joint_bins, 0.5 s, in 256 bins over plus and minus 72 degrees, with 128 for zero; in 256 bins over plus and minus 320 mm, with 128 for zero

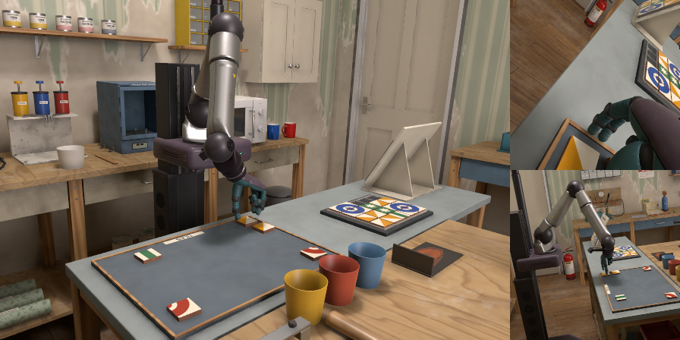R joints 20 44 -12 106 -133 -63 25, 411 -96 902, 1 1 -100, 0 100 1, 55, tips 15 12 124, 24 82 125, 6 82 125, -10 40 66, -22 39 59. Torso joints 739. Base. Camera 1239 -850 1311, -71 66 -24, 68 73 3

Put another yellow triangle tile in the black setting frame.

130 133 130 126 128 130 126 127 128 130 128 128 126 128 128 126 128 128 128 128 128 128 128 128 128 128 128
